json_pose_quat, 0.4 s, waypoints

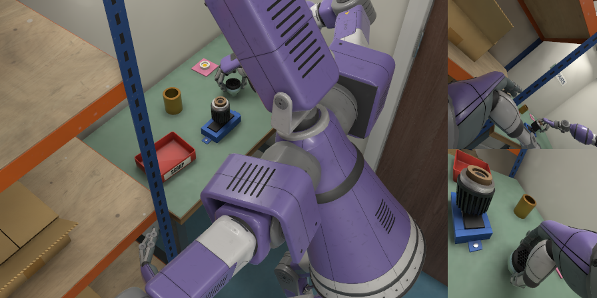R 472 -412 42, 0 0 -100, 85 53 0, 42, tips 15 16 125, 24 73 125, 7 73 126, -10 42 56. L 230 243 230, 4 -100 -3, -100 -3 -8, 96, tips 15 12 123, 21 -106 124, 4 -106 125, -13 -107 122. Base. Camera -139 626 1170, 34 -54 -77, -86 -50 -3
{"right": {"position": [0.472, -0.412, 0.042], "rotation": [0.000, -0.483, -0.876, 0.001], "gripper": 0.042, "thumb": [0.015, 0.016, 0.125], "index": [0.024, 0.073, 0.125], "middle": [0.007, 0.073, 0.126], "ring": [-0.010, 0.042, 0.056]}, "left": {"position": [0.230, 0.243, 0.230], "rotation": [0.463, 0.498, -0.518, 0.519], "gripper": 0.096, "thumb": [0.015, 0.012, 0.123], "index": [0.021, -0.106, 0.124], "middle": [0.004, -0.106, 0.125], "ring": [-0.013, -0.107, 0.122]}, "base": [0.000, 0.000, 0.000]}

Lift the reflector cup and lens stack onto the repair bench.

{"right": {"position": [0.472, -0.412, 0.037], "rotation": [0.000, -0.483, -0.876, 0.002], "gripper": 0.027, "thumb": [0.017, 0.031, 0.123], "index": [0.023, 0.066, 0.124], "middle": [0.006, 0.065, 0.123], "ring": [-0.010, 0.043, 0.056]}}
